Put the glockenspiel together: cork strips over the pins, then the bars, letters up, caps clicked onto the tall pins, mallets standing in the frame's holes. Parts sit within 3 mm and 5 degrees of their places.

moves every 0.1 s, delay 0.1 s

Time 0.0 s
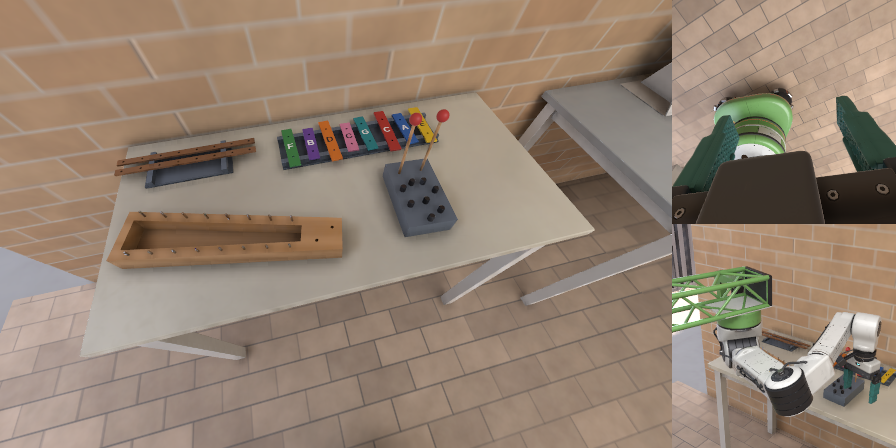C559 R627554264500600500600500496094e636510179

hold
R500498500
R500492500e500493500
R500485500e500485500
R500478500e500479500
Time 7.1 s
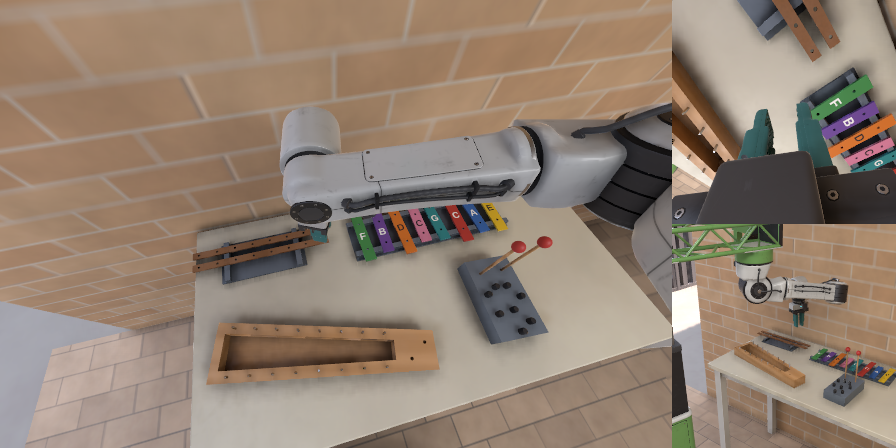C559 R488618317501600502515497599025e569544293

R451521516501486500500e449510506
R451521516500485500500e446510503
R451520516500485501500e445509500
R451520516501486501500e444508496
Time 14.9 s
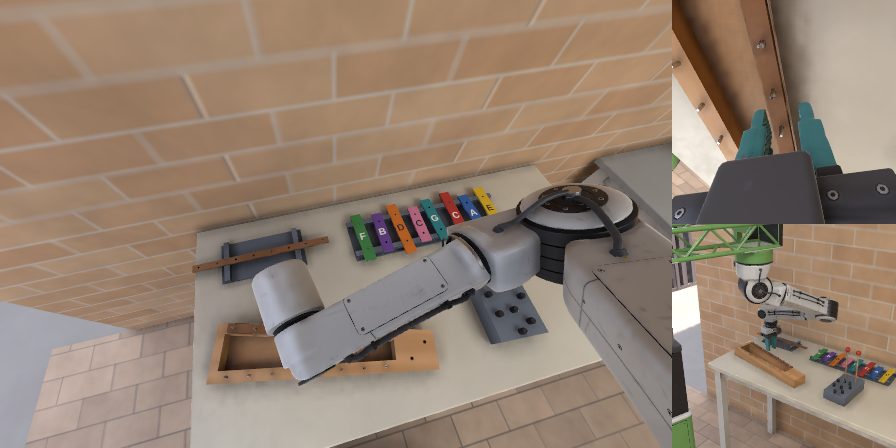C559 R482639277500600500500500600031e566563288

R472492540500493500500e472483512
R470495543500493500500
R470496543500493500500
R470496543500492500500
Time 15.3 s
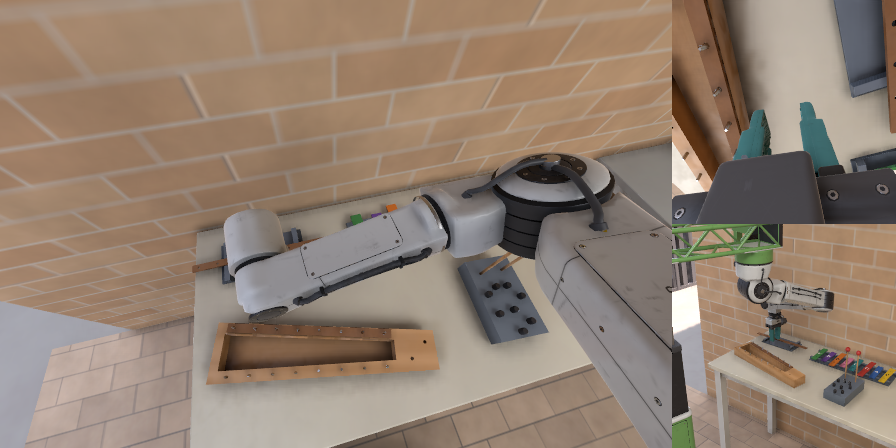C559 R470636294500600500489500599031e553557292

R470496543500491500500
R470497543501492500500e463489502
R472498541501494500500e462490500
R476498534501496501500
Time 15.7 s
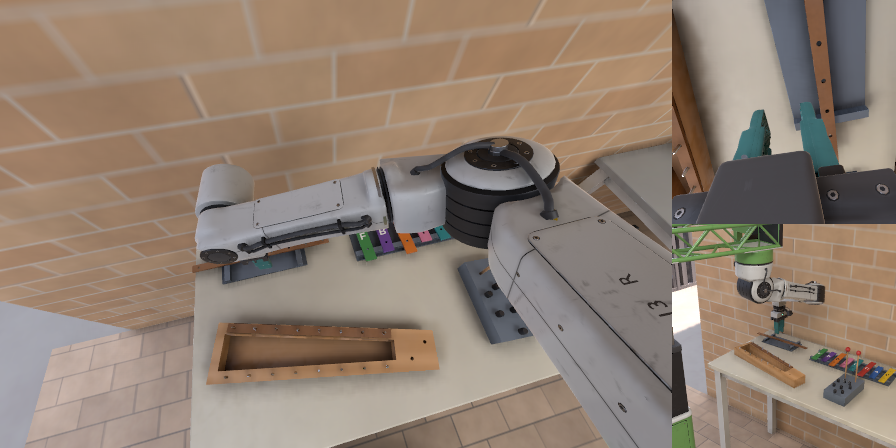C559 R457635313501600500478501598031e537553293

R482499525501497501500
R491500514
hold
R501500500500500500500
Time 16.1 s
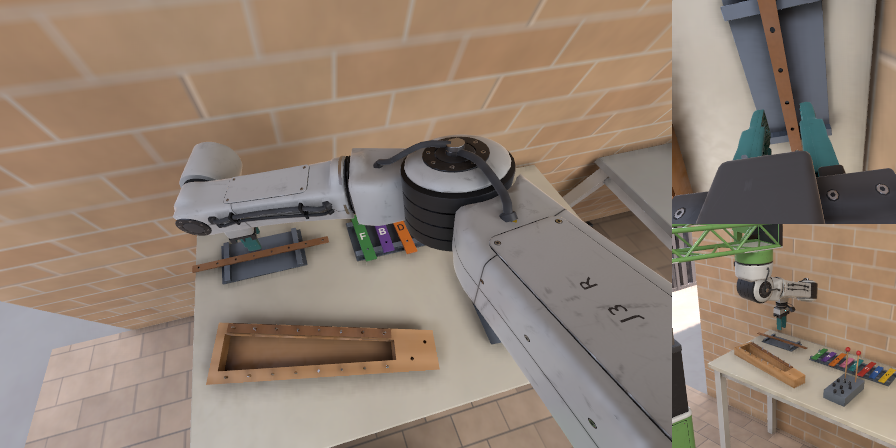C559 R452635320500600500475500597031e530552292

hold
R500500500
hold
R500501500
R500509500
R500519500
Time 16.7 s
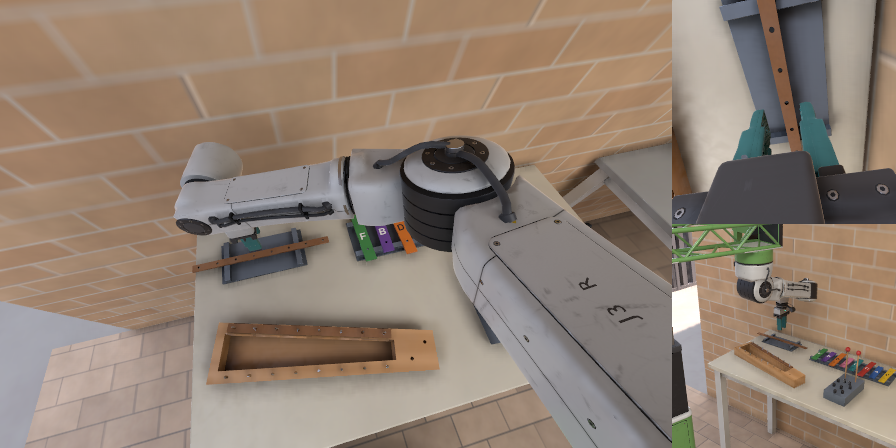C559 R452636320500600500475500597031e530553291

R500528500
R500533500
R500529499e491513493
R500522499
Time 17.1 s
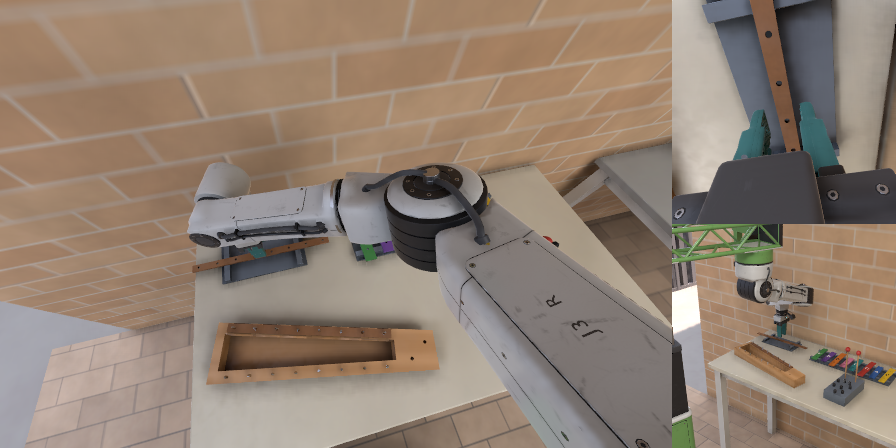C559 R452649319500600499475501597031e526560288

R500516500
R501512500
R500506500
hold
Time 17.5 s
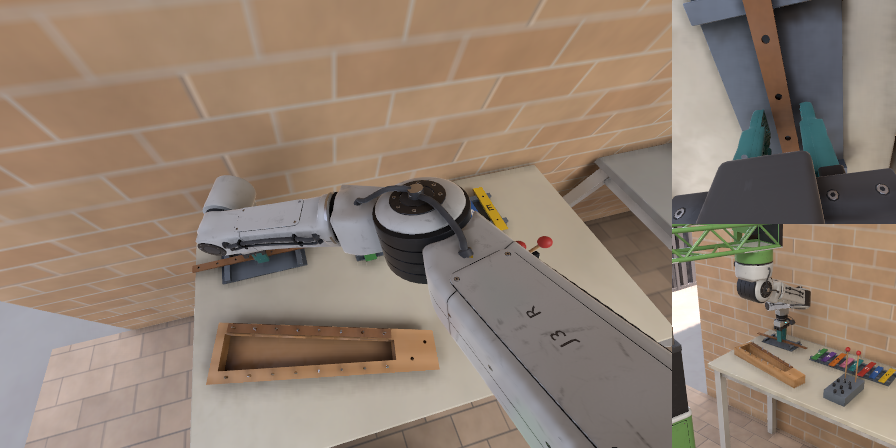C559 R452655319500600500475500597031e524563287

hold
R500500500500500500469
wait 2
R500499500
hold
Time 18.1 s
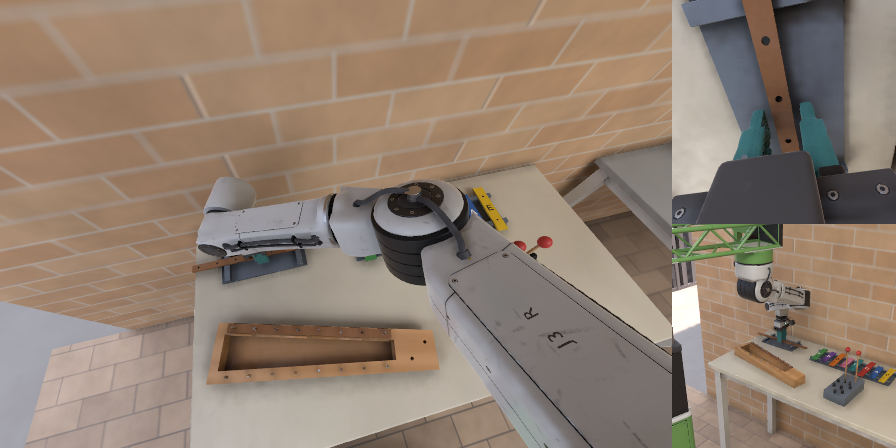C559 R452655319500600500475500597026e524563286

hold
hold
hold
R500497500
R500487500
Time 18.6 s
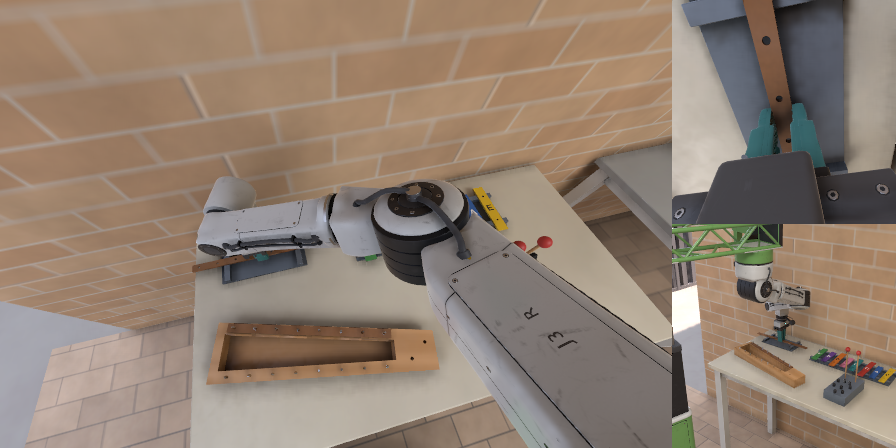C559 R452655319500600500475500597017e524563287

R501475499
R503467495e515482511
R506467488e519481511
R513478474500502500500e526490509
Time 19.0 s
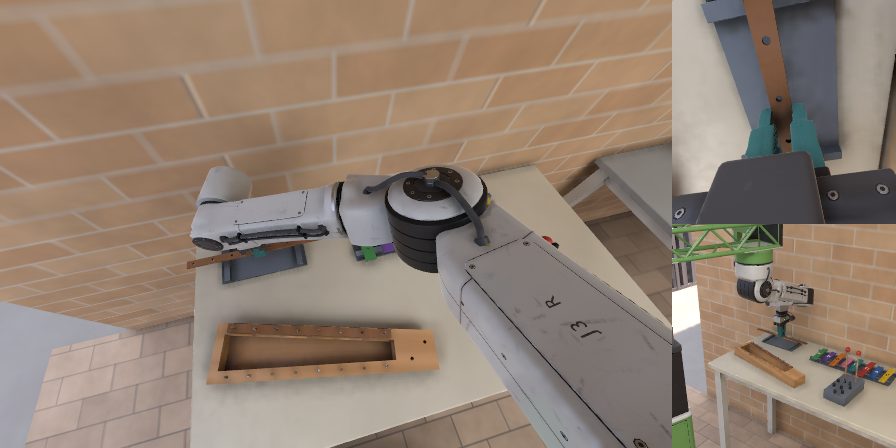C559 R453644318500600500475500597017e531556291

R519492461500503500500e533500505
R523500454499504500500e533506502
R524501453499504499500e531507499
R524502452499504499500e528507498
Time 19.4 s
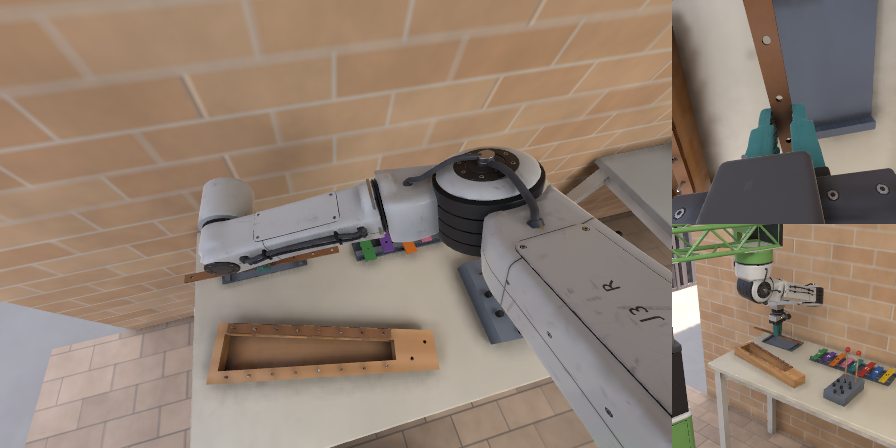C559 R461640302500600500480500598017e545557292

R524502452499504500500
R524502452500504500500
R524501453500504500500
R523502453499504500500
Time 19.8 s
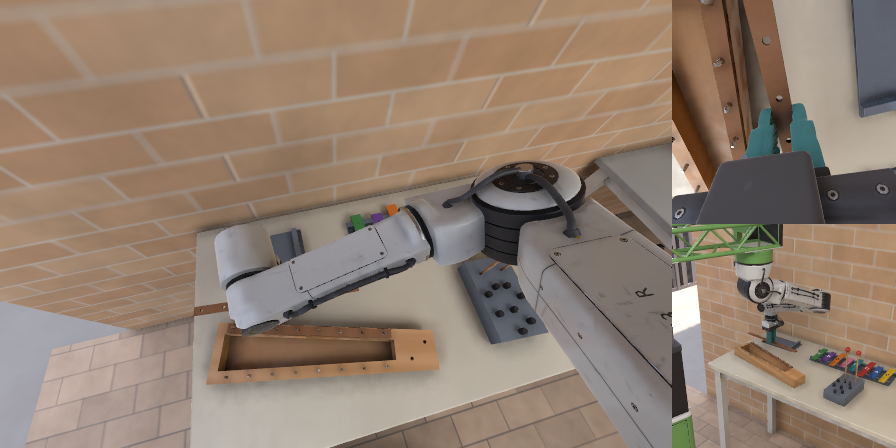C559 R471641281500600501486499599017e556562290

R523502453499503499500e516511493
R523501453500503499500e513510493
R522501455500504500500e513512492
R518501465
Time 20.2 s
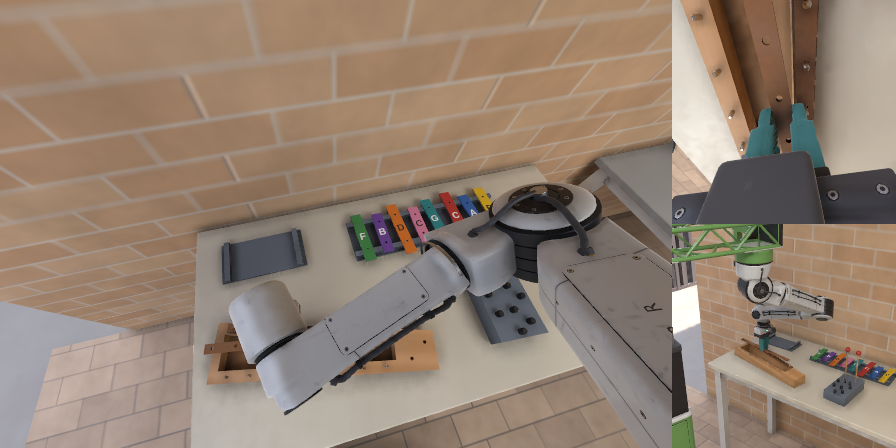C559 R482641261500600500491500600017e563568286

R512501475499502500500
R506500487
R502500496
hold
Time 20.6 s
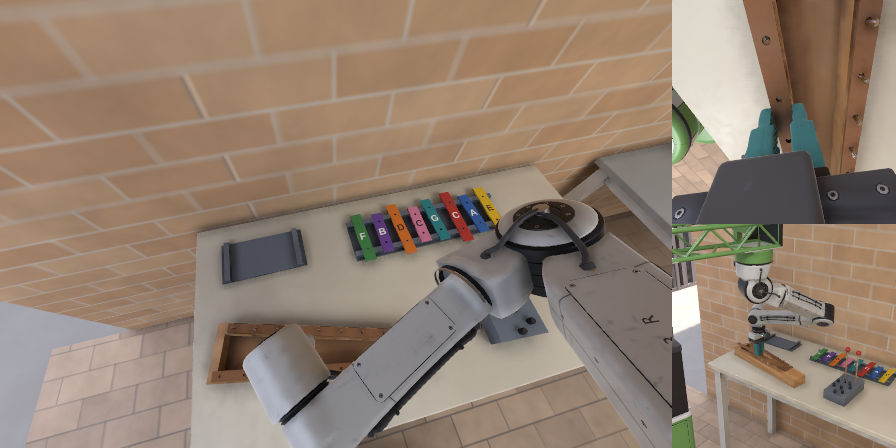C559 R486642252500600500494500600017e565570285

hold
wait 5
R500502499
R500505499
R500509499
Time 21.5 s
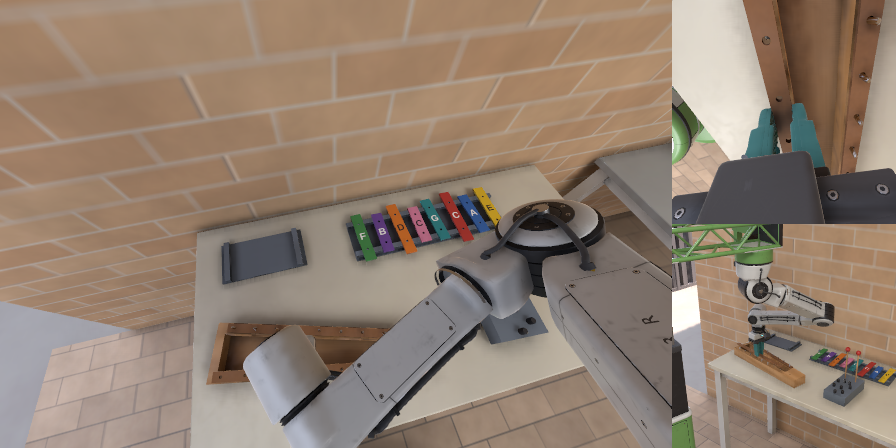C559 R486642252500600500494500600017e564570285

R500512500
R500513500
R500512500501500500500
R500507500
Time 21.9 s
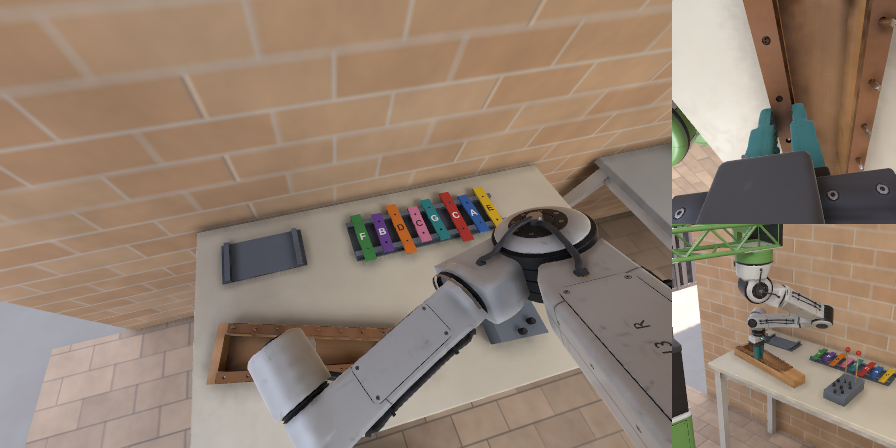C559 R486648252500600500494500600017e564573283

R500502500
hold
hold
R500501500500500500511
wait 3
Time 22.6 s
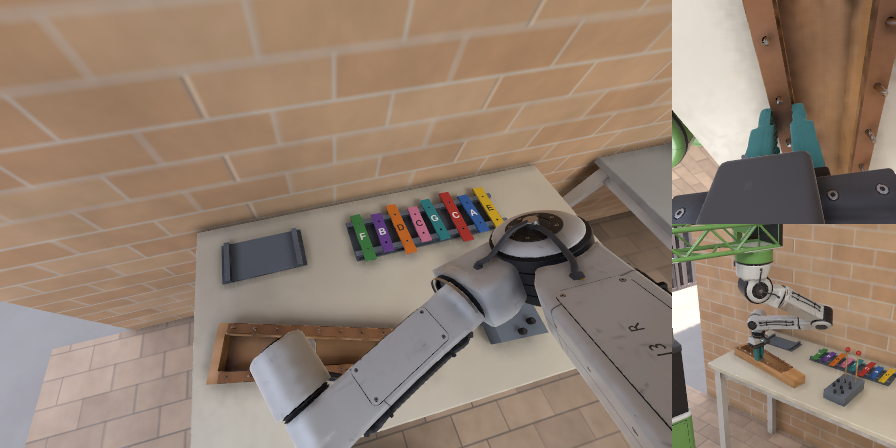C559 R486649252500600500494500600017e564573283

hold
hold
R500500500
hold
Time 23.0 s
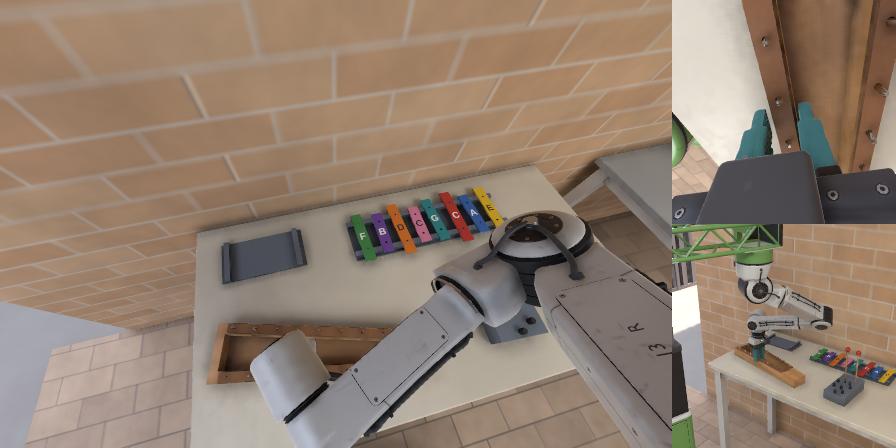C559 R486649252500600500494500600028e564573283

R500495500
R500487500
R500478500
R500470500
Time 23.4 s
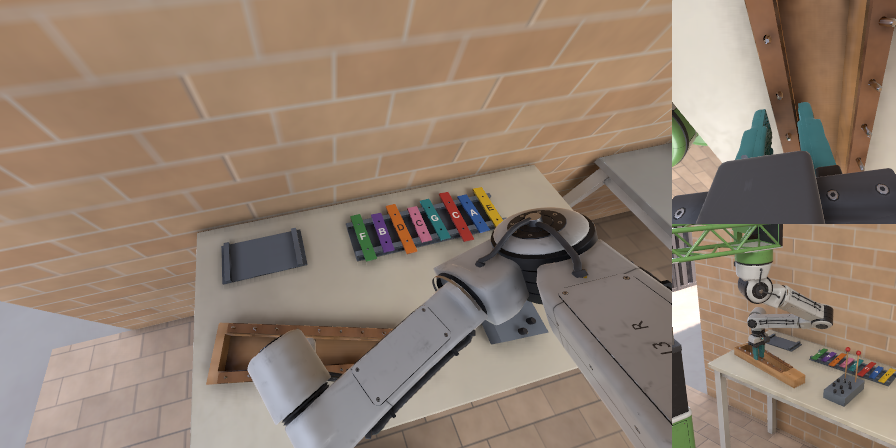C559 R486644252500600500494500600028e564571284

R500470500e497485508
R500477499
R500487500
R500494500
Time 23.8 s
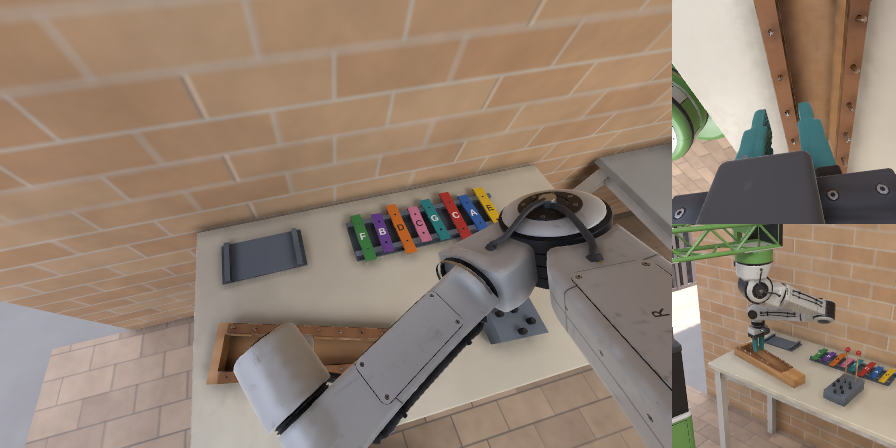C559 R486634252500600500494500600028e564567286

hold
hold
hold
B500497500
B500488500
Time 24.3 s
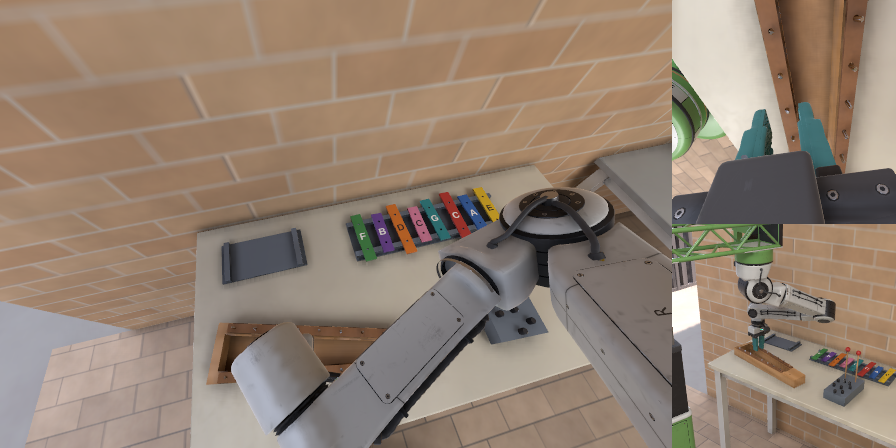C559 R486634252500600500494500600028e564566287

R501500500 B499476500
B498464500
B497456500
B497451501
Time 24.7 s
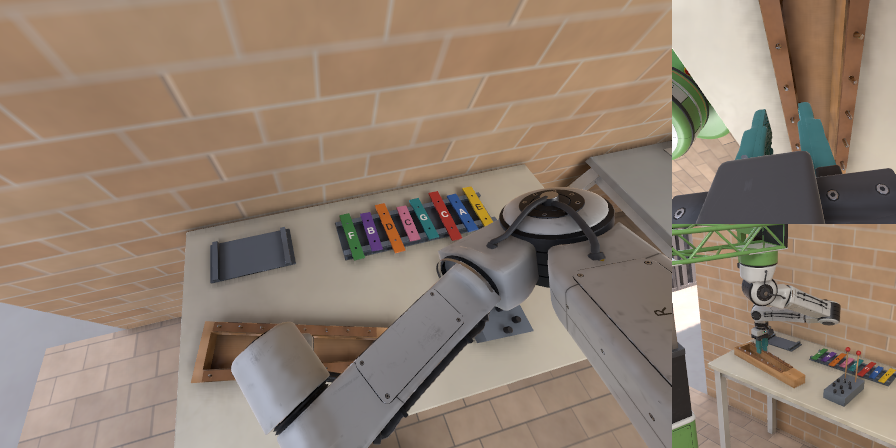C559 R486634252500600500494500600028e567566286

B497448501
B497450500
B498455500
B498463500
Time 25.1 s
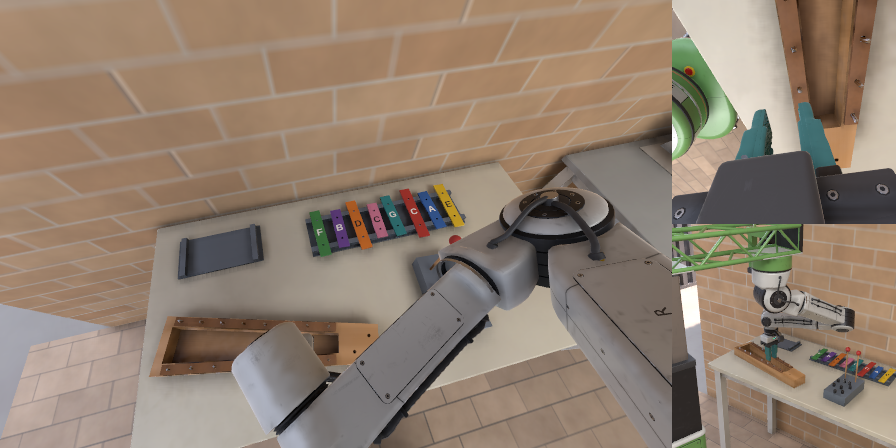C559 R486634252500600500494500600028e566566287

B498475500
B499488500
hold
hold
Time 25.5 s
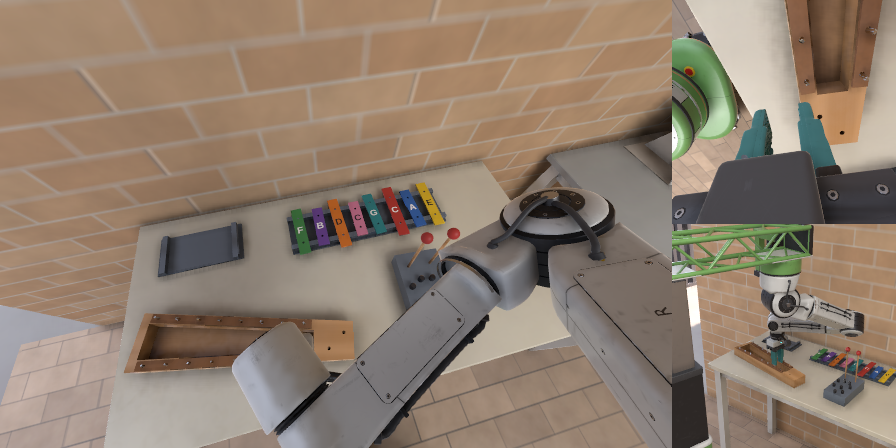C559 R486634252500600500494500600028e564566287

hold
R506501512500505500513
R512503526500510500500
R518504538500515500500
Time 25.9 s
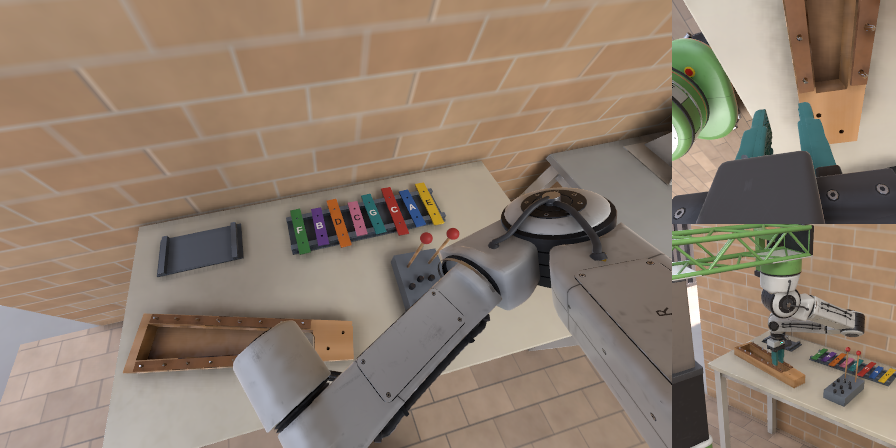C559 R488634256500600500499500600028e569566286

R521505545500518500500
R522506548500519500500
R523506549500519500500e527493492
R523505548500519500500e523493493
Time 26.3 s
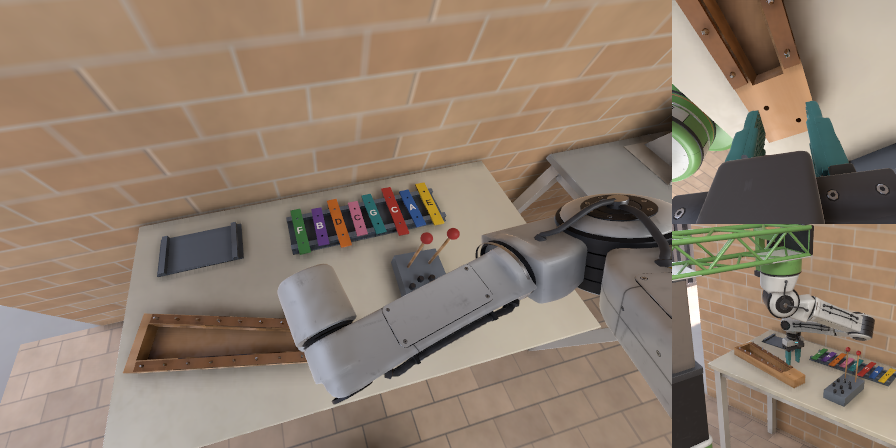C559 R496637275500600500525500597041e582564282

R523505549500519500500e519496493
R522506549500519500500e515499493
R523505549501519500500e512499494
R523505548501519500500e508499496
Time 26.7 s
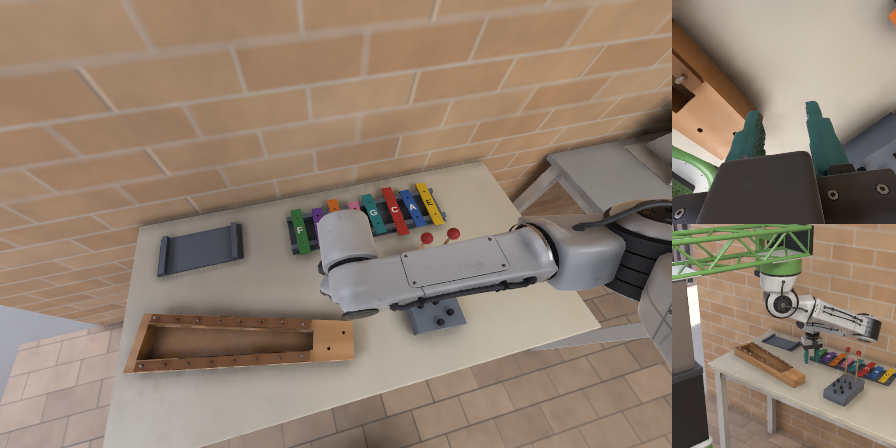C559 R506639296500600499551501586041e589562280

R523506548500519500500e505499498
R522506549500519500500e500500500
R522505548501519500500e498500501
R521505545501518500500e496500502
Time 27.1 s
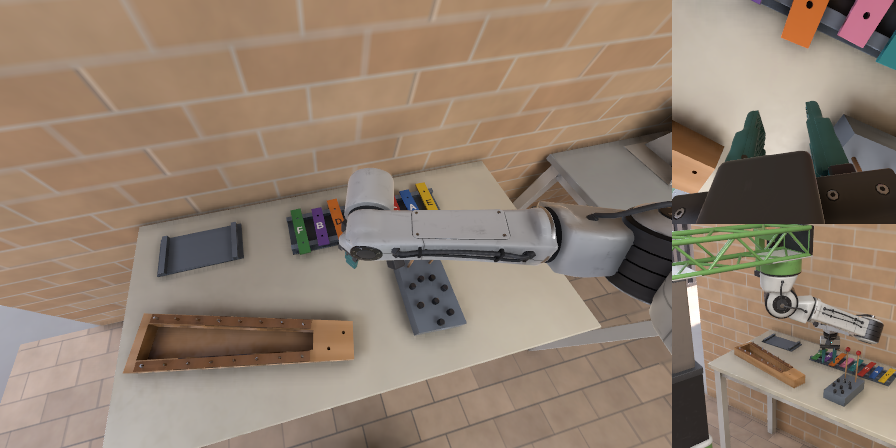C559 R516642317500600499573501568041e590562279

R519504541500517500500
R514503530500516500500
R510502520501516500500
R510502518501515500500
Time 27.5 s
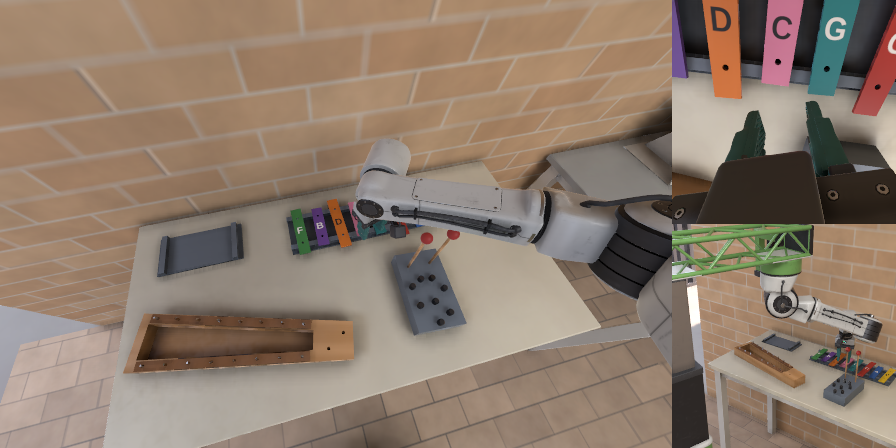C559 R523644333500600499588501547041e587563280

R514502521500514500500
R524504528500512500500
R534505532501510500500e499495503
R539504528501508499500
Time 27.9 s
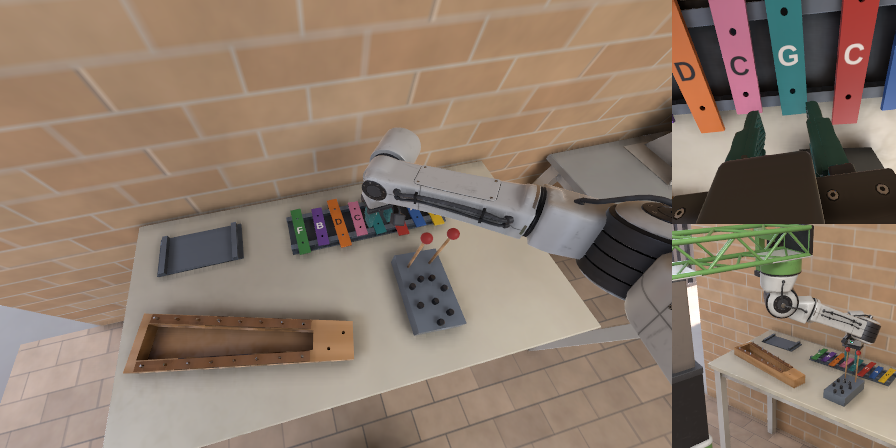C559 R531645343499600499596501529041e586563281

R536502520500507499500
R523502510500504500500
hold
hold
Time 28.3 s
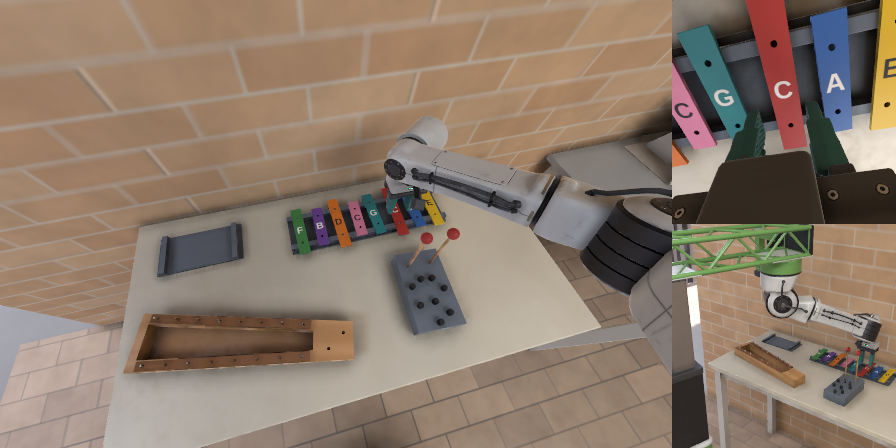C559 R544647351500600500598500521041e587563281

R499499500
R500501501
R499510504
R497519506
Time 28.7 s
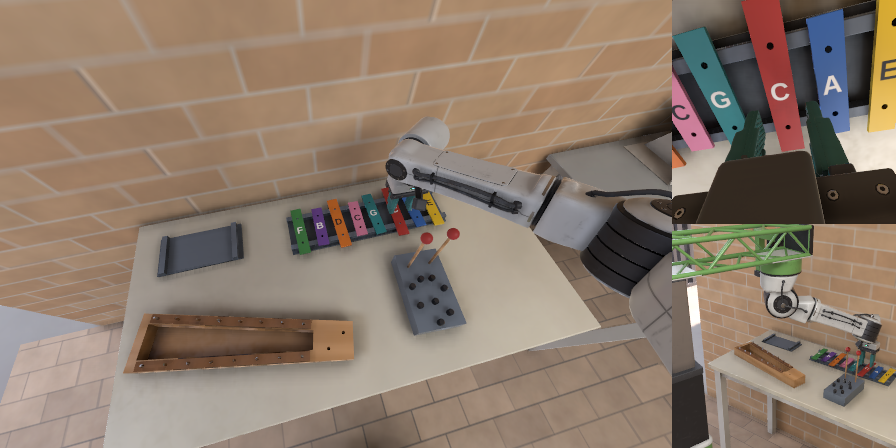C559 R543648351500600500598500521041e585563281

R497522504
R499518501
R501510500
R500503500
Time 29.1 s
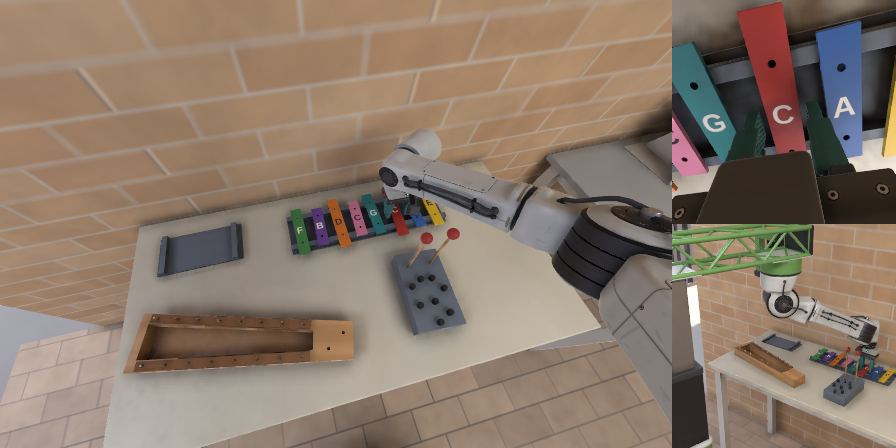C559 R543656352500600500598500521041e581567281

R500500500
R500500500500499500460
hold
R500499500500500500500
hold
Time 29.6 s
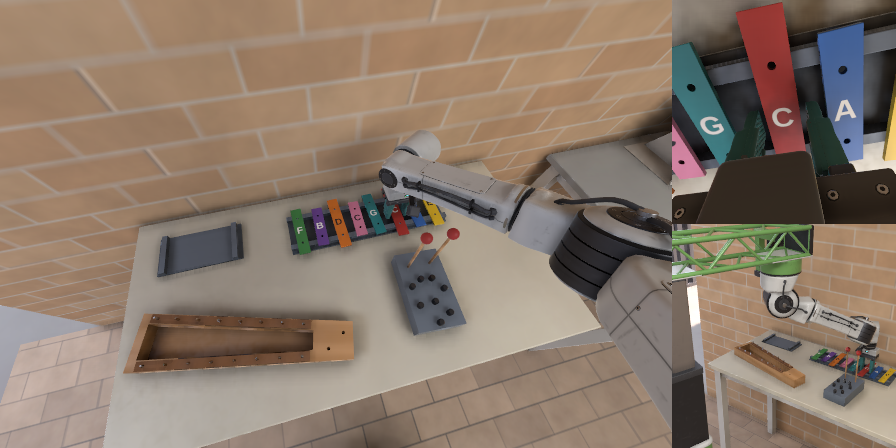C559 R543656353500600500598500522041e580567281

hold
hold
hold
hold
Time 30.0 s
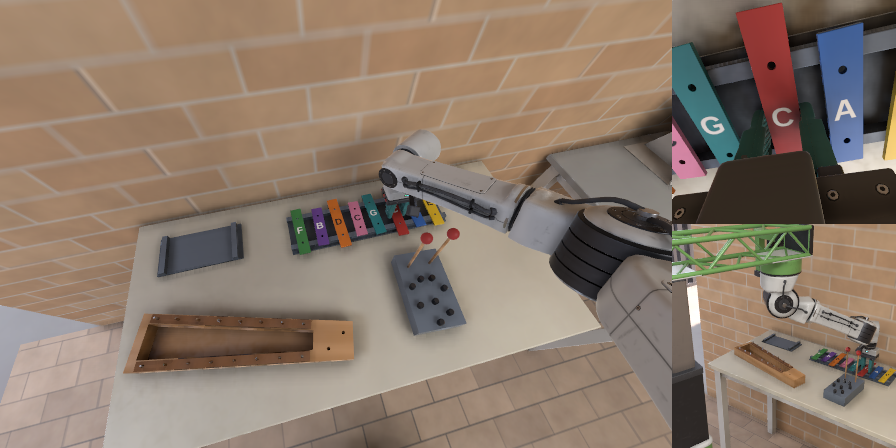C559 R543656353500600500598500522029e580567281

R500498499
R500486500e507491502
R499473499e512485503
R493466495e514484501
R483467489e511487501
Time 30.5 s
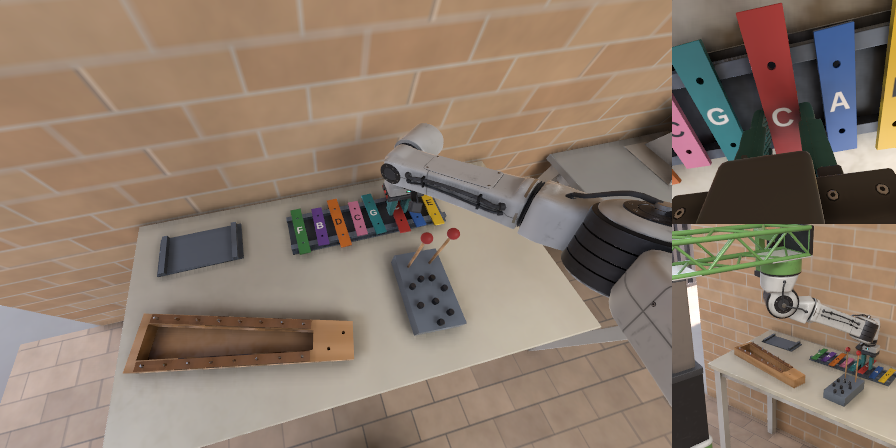C559 R542648352500600500598500522029e585562282

R471477483500501500500e504493502
R461490476500502500500e497501501
R456498472500502500500e491506502
R454500471500502500500e488508502
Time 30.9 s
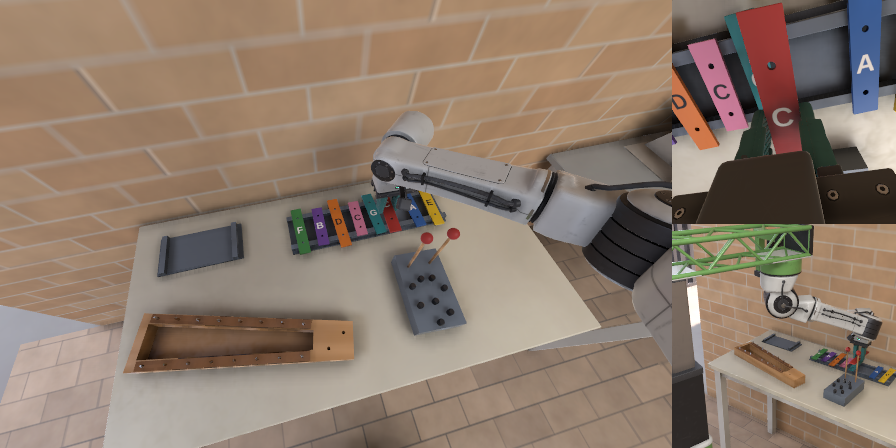C559 R529641344500600500598500520029e585562282

R453500471499502500500e484509503
R454499471499502500500e482508504
R454499471500502500500e480507504
R454500471500502500500e478508504
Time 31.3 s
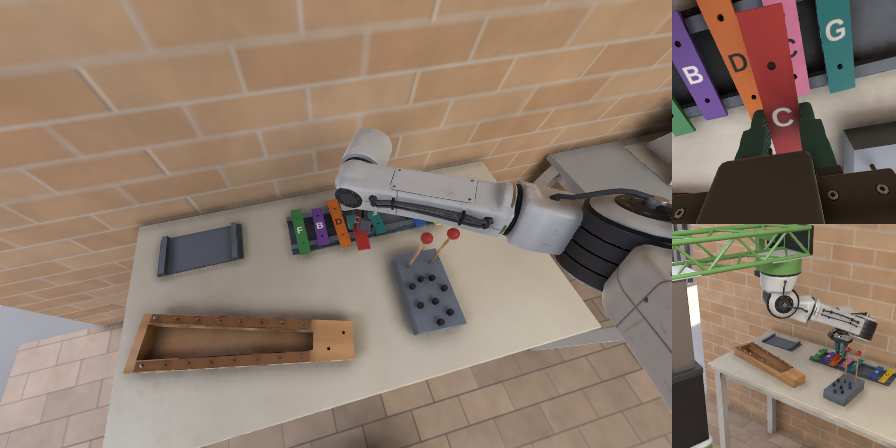C559 R509640331500600500599500517029e577565284

R453500471500502501500e475508504
R453500471e473508504
R453499470500502500500e470507504
R454500471500502500500e468507503
